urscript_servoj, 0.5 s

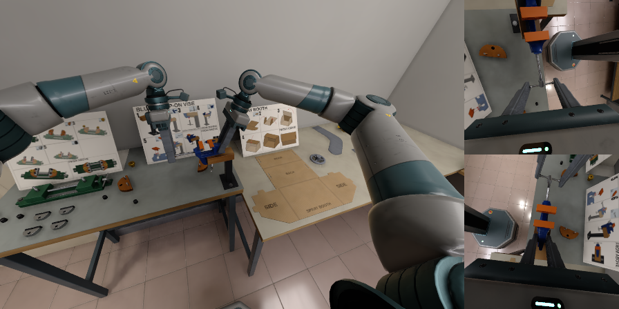R joints 93 42 -82 98 108 -78 -34, 622 -127 1111, -1 44 -90, 100 1 0, 22. L joints 101 16 -92 76 -68 100 -28, 622 53 1118, -24 1 -97, -97 -2 24, 63. Torso joints 750. Base. Camera 139 -27 1485, 73 -23 -64, -30 -96 0
servoj([1.6256, 0.7277, -1.4325, 1.7171, 1.8867, -1.3572, -0.5892]) # right
rq_move(211) # right
servoj([1.7688, 0.2828, -1.6141, 1.3279, -1.1789, 1.7514, -0.4839]) # left
rq_move(129) # left
set_torso([0.750])
set_base([0.000, 0.000, 0.0000])

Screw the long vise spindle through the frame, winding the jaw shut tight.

rq_move(255) # right
servoj([1.7682, 0.2723, -1.6125, 1.3211, -1.1783, 1.7504, -0.4802]) # left
rq_move(148) # left
set_base([0.000, 0.000, -0.0004])
